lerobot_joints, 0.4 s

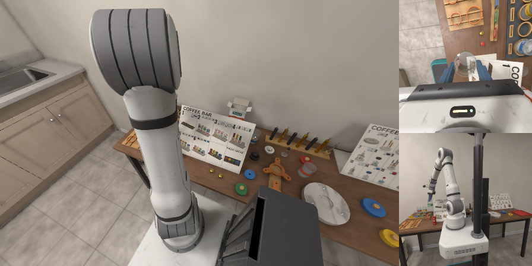R joints 58 8 117 17 48 -68, 338 -357 290, 25 0 -97, -1 -100 0, 51. Torso joints 476. Base. Head -66 47. Camera -44 77 757, 28 -62 -73, -91 -41 0
{"j1.pos": 58.1, "j2.pos": 8.3, "j3.pos": 116.7, "j4.pos": 16.8, "j5.pos": 48.3, "j6.pos": -68.0, "grip.pos": 46, "t1.pos": 476.2, "forward.pos": 0.0, "left.pos": 0.0, "turn_left.pos": 0.0, "pan.pos": -65.8, "tilt.pos": 47.0}

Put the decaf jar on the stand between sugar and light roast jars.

{"j1.pos": 57.6, "j2.pos": 20.7, "j3.pos": 103.4, "j4.pos": 14.1, "j5.pos": 45.2, "j6.pos": -51.7, "grip.pos": 37, "t1.pos": 476.2, "forward.pos": 0.1, "left.pos": 0.0, "turn_left.pos": 0.0, "pan.pos": -65.7, "tilt.pos": 47.0}
